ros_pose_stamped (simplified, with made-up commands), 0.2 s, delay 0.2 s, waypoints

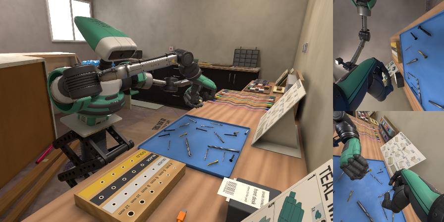R 603 27 197, -6 14 -99, 62 78 7, 12, tips 17 27 107, 18 66 108, 6 43 74, -10 40 66, -22 39 60. L 557 114 147, 71 -49 -50, 50 86 -12, 0, tips 18 -37 106, 19 -53 107, 6 -44 65, -10 -42 57, -22 -41 52. Base. Camera 862 -737 426, -46 83 -32, 87 49 4
right_pose: {position: {x: 0.6026, y: 0.0270, z: 0.1972}, orientation: {x: -0.327, y: -0.942, z: -0.057, w: 0.049}}
right_gripper: {position: 0.0123}
right_thumb: {thumb_x: 0.0171, thumb_y: 0.0273, thumb_z: 0.1067}
right_index: {index_x: 0.0177, index_y: 0.0661, index_z: 0.1078}
right_middle: {middle_x: 0.0060, middle_y: 0.0432, middle_z: 0.0744}
right_ring: {ring_x: -0.0100, ring_y: 0.0404, ring_z: 0.0659}
right_little: {little_x: -0.0216, little_y: 0.0389, little_z: 0.0601}
left_pose: {position: {x: 0.5575, y: 0.1137, z: 0.1470}, orientation: {x: 0.197, y: 0.845, z: -0.182, w: 0.464}}
left_gripper: {position: 0.0000}
left_thumb: {thumb_x: 0.0179, thumb_y: -0.0373, thumb_z: 0.1057}
left_index: {index_x: 0.0193, index_y: -0.0534, index_z: 0.1073}
left_middle: {middle_x: 0.0064, middle_y: -0.0444, middle_z: 0.0645}
left_ring: {ring_x: -0.0096, ring_y: -0.0425, ring_z: 0.0570}
left_little: {little_x: -0.0218, little_y: -0.0413, little_z: 0.0519}
base: {forward: 0.0000, left: 0.0000, turn_left: 0.000}

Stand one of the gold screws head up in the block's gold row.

right_pose: {position: {x: 0.6134, y: 0.0769, z: 0.1992}, orientation: {x: -0.259, y: -0.962, z: -0.075, w: 0.041}}
right_gripper: {position: 0.0127}
right_thumb: {thumb_x: 0.0171, thumb_y: 0.0271, thumb_z: 0.1059}
right_index: {index_x: 0.0176, index_y: 0.0659, index_z: 0.1078}
right_middle: {middle_x: 0.0059, middle_y: 0.0434, middle_z: 0.0740}
right_ring: {ring_x: -0.0102, ring_y: 0.0400, ring_z: 0.0662}
right_little: {little_x: -0.0209, little_y: 0.0387, little_z: 0.0605}
left_pose: {position: {x: 0.5545, y: 0.1189, z: 0.1650}, orientation: {x: 0.245, y: 0.778, z: -0.171, w: 0.553}}
left_gripper: {position: 0.0001}
left_thumb: {thumb_x: 0.0175, thumb_y: -0.0393, thumb_z: 0.1046}
left_index: {index_x: 0.0199, index_y: -0.0508, index_z: 0.1059}
left_ring: {ring_x: -0.0097, ring_y: -0.0427, ring_z: 0.0570}
left_little: {little_x: -0.0214, little_y: -0.0413, little_z: 0.0519}
base: {forward: 0.0000, left: -0.0005, turn_left: 0.000}
